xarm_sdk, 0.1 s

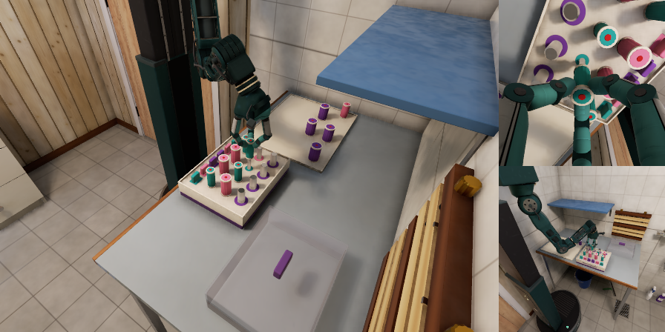R 437 -205 996, 0 0 -100, -100 -7 0, 16, tips 0 -16 151, 14 8 151, -14 8 151. Base. Camera 776 -705 1468, -41 60 -68, 81 59 4
arm.set_servo_cartesian([437.4, -205.1, 995.9, -179.9, -0.2, -86.1])
arm.set_gripper_position(91)
arm.move_thumb(0.0, -16.3, 150.9)
arm.move_index(14.3, 8.2, 151.0)
arm.move_middle(-13.7, 7.9, 150.6)
base.move(0.0, 0.0, 0.0)

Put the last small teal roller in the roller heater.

arm.set_servo_cartesian([437.1, -204.5, 995.0, -179.8, -0.2, -86.1])
arm.set_gripper_position(6)
arm.move_thumb(0.0, 4.9, 138.6)
arm.move_index(-12.7, -7.4, 131.5)
arm.move_middle(13.1, -7.6, 131.2)
